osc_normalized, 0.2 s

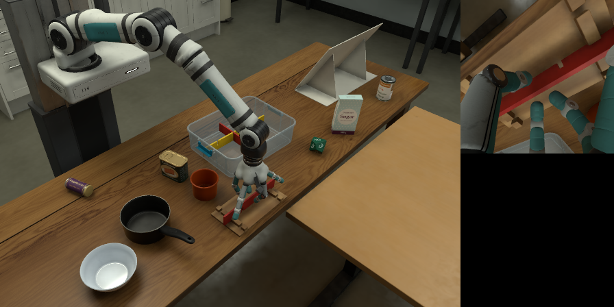R 712 174 54, 0 0 -100, -100 -1 0, 32, tips 0 -24 147, 113 -37 129, 14 20 147, -14 19 147, -113 -37 129. Base. Camera 1314 -550 1011, -53 55 -64, 71 70 1

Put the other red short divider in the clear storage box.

[0.002, 0.001, -0.034, -0.004, 0.002, -0.003, 0.60, 0.000, 0.000, 0.000, 0.000, 0.000, 0.000, 0.000, 0.000, 0.000, 0.000, 0.000, 0.000, 0.000, 0.000, 0.000, 0.000, 0.000, 0.000]
